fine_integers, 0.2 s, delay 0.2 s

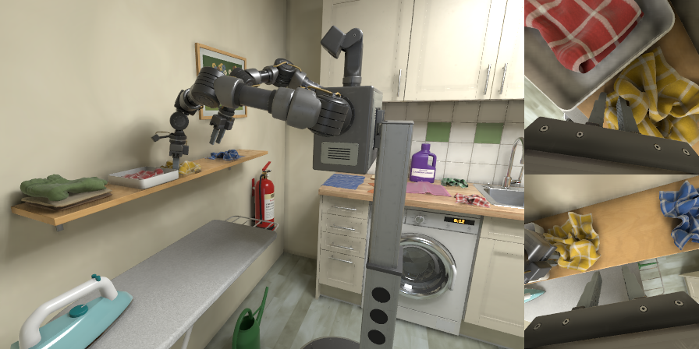R 608 73 1316, 44 1 -90, 2 -100 0, 37. L 684 251 1204, 11 9 -99, 62 -78 0, 20. Base. Camera -136 1072 1451, 44 -87 -23, -89 -46 -1
60797,7289,131585,-30517,-316,-7108,3686,68364,25085,120425,-29155,-10216,-2075,2008,0,0,0

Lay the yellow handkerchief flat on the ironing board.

60855,7333,131558,-30521,-316,-7102,3686,68385,25105,120201,-29156,-10216,-2071,1709,-13,0,2
